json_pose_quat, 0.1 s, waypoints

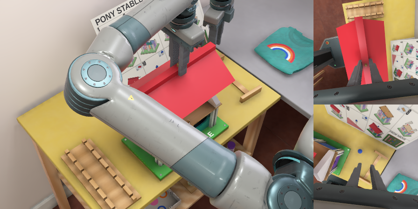R 599 -225 913, 0 0 -100, 25 -97 0, 30. L 524 40 1048, 0 0 -100, 100 -6 0, 22. Base. Camera -26 666 1908, 45 -44 -78, -70 -71 0
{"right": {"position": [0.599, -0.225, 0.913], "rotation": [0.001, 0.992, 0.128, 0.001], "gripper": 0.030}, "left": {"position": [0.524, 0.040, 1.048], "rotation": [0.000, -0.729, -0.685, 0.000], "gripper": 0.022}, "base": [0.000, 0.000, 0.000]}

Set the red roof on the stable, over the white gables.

{"right": {"rotation": [0.001, 0.992, 0.126, 0.000]}, "left": {"position": [0.523, 0.039, 0.948], "rotation": [0.000, -0.729, -0.684, 0.001], "gripper": 0.000}}
